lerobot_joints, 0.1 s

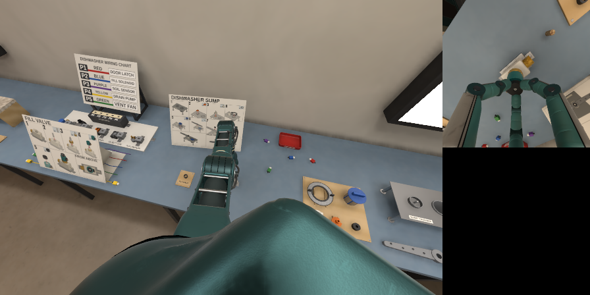R joints 55 48 28 -8 -115 -12, 333 -385 938, 0 -2 -100, 72 -69 1, 19, tips 0 -19 151, 14 8 152, -16 9 151. Torso joints 831. Base. Head -49 54. Camera 80 -56 1716, 38 -44 -81, -75 -66 0
{"j1.pos": 54.9, "j2.pos": 48.2, "j3.pos": 28.5, "j4.pos": -8.2, "j5.pos": -115.1, "j6.pos": -11.8, "grip.pos": 13, "thumb_x.pos": 0.0, "thumb_y.pos": -19.0, "thumb_z.pos": 151.5, "index_x.pos": 14.2, "index_y.pos": 8.2, "index_z.pos": 151.6, "middle_x.pos": -15.9, "middle_y.pos": 9.2, "middle_z.pos": 151.2, "t1.pos": 831.2, "forward.pos": 0.0, "left.pos": 0.0, "turn_left.pos": 0.0, "pan.pos": -48.6, "tilt.pos": 54.5}

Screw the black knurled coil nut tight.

{"j1.pos": 58.5, "j2.pos": 48.1, "j3.pos": 29.0, "j4.pos": 7.9, "j5.pos": -115.6, "j6.pos": 12.2, "grip.pos": 14, "thumb_x.pos": 0.0, "thumb_y.pos": 11.1, "thumb_z.pos": 133.1, "index_x.pos": -21.2, "index_y.pos": -12.5, "index_z.pos": 121.3, "middle_x.pos": 18.2, "middle_y.pos": -11.9, "middle_z.pos": 123.1, "t1.pos": 831.3, "forward.pos": -0.2, "left.pos": 0.0, "turn_left.pos": 0.0, "pan.pos": -48.6, "tilt.pos": 54.5}
